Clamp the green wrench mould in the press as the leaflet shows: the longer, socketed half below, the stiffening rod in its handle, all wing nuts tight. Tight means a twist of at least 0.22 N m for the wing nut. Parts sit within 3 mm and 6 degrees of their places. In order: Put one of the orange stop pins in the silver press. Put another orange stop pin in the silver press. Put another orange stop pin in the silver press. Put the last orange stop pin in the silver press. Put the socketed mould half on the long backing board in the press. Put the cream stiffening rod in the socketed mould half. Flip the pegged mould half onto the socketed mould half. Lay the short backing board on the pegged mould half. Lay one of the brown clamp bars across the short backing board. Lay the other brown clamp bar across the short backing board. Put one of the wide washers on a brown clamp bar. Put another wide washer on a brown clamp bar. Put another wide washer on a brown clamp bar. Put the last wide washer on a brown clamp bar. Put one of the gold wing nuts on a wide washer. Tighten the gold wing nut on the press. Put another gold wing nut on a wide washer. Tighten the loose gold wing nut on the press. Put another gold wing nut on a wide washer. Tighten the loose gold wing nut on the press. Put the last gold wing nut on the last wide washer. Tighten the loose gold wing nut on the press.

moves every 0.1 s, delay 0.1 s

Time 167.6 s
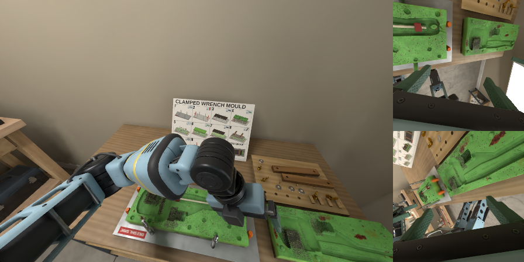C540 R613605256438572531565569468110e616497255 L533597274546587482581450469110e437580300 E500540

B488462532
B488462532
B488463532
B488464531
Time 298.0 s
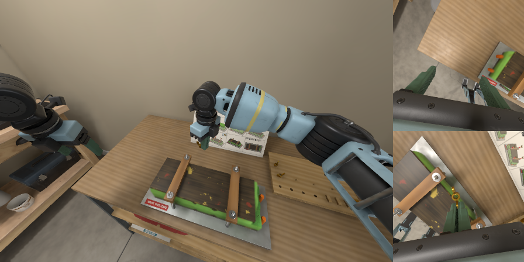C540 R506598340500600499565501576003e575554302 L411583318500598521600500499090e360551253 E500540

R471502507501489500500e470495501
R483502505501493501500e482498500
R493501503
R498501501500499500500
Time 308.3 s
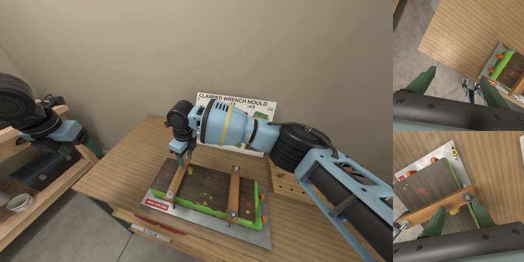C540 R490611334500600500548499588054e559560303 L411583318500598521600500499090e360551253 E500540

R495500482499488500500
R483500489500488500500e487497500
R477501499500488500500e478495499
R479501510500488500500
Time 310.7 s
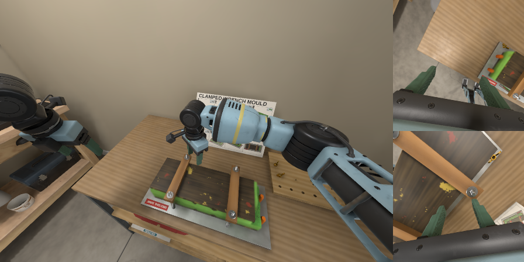C540 R499611336500600500443500582054e567558303 L411583318500598521600500499090e359551253 E500540

R489501480500488500500
R481500488500488500500e486497502
R478500498500488500500e479496502
R484500511500488500500e480497501
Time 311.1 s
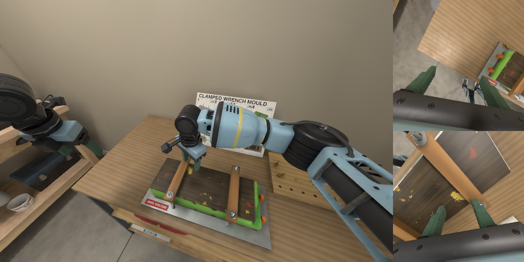C540 R493611329500600500429500571054e567558303 L411583318500598521600500499090e360551253 E500540

R493500521500489500500
R505500526500488500500
R515500526500488500500
R522500518500488500500
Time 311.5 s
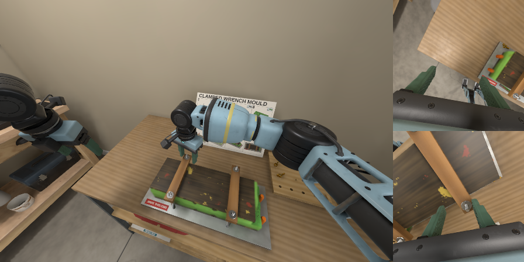C540 R493612338500600500418500557054e561557303 L411583318500598521600500499090e360551253 E500540

R524500507500488500500
R519500493500489500500
R511501482500489500500
R498501478500488500500
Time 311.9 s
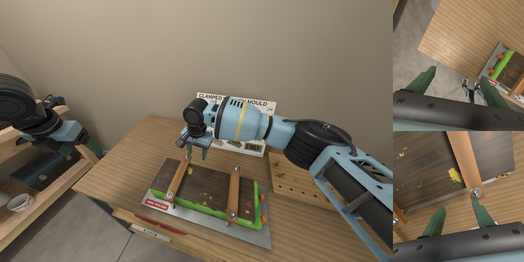C540 R501612339500600500409500541054e568557303 L411583318500598521600500499090e359551253 E500540

R489500480500488500500
R482500489500488500500
R481501501500488500500e481496501
R486501514499488500500e480495501
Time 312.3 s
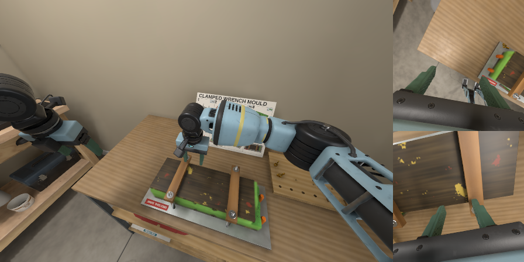C540 R496612333500600500403500524054e568558303 L411583318500598521600500499090e360551254 E500540

R492500523500490500500
R491504518500494500500
R486505508500498500469
R490505501
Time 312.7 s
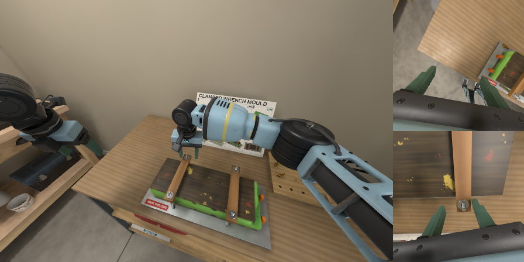C540 R491613340500600499401500511054e559557303 L411583318500598521600500499090e359551253 E500540

R496502500501500500500
hold
hold
hold
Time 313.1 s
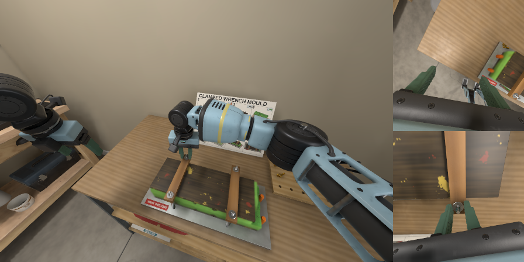C540 R489614340500600500401500511023e556558303 L411583318500598521600500499090e359551253 E500540

R500500500500500500477
hold
hold
hold
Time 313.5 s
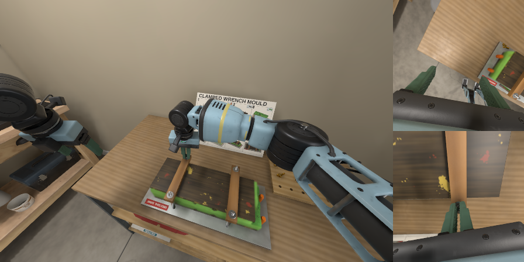C540 R489614340500600500401500511007e557558303 L411583318500598521600500499090e359551254 E500540

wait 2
R499500500500512500500
R499500500500534500500
R500500500500549500500
R500500500500553499500e499500500
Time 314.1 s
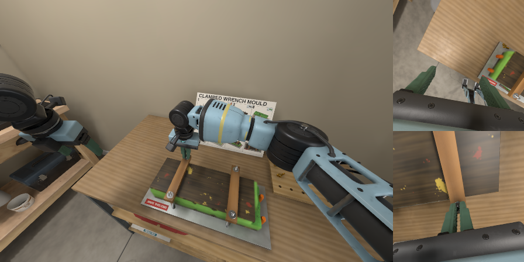C540 R489614340500600500406500534008e557558303 L411583318500598521600500499090e359551253 E500540

R501500500500554499500
R501500499500554500500
R502500499500554500500e501502500
R502500498500554500500
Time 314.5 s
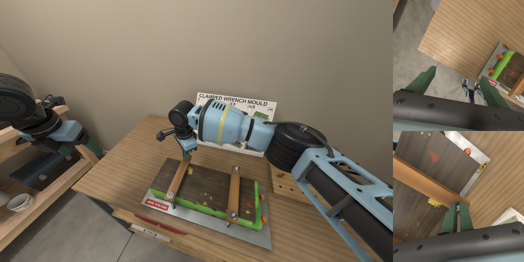C540 R489614340500600500459500591007e557559303 L411583318500598521600500499090e360551253 E500540

R502500498500554500500
R501500497500554500500e501502499
R501500496500554500500
R500500496500553500500
